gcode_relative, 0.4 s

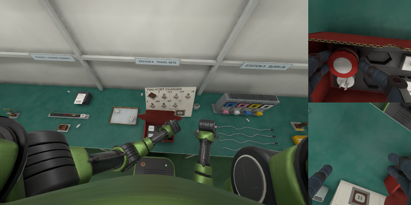R 359 -333 183, 0 0 -100, -57 82 0, 94, tips 0 -56 145, 12 55 147, -12 55 147. L 350 -59 56, 0 -7 -100, 2 100 -7, 44, tips 0 5 144, 12 -55 147, -12 -57 147. Base. Camera 99 2 1014, 50 3 -86, 5 -100 0

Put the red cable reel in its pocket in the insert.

T1 G91 G1 X0.0 Y0.0 Z0.0 A0.0 B0.0 C0.0 S94.0
T2 G91 G1 X-3.2 Y0.1 Z-13.3 A0.6 B-0.1 C0.0 S28.7
